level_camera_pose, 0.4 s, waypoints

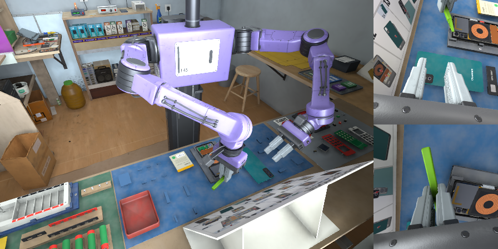R 129 560 427, 0 100 0, -71 0 70, 10. L 301 530 497, -70 64 -31, -41 0 91, 31. Base. Camera 618, 0 62 78, 100 0 0
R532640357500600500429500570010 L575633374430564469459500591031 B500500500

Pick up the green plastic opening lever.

R532640372500600500402500521000 L575633374430564469460500591031
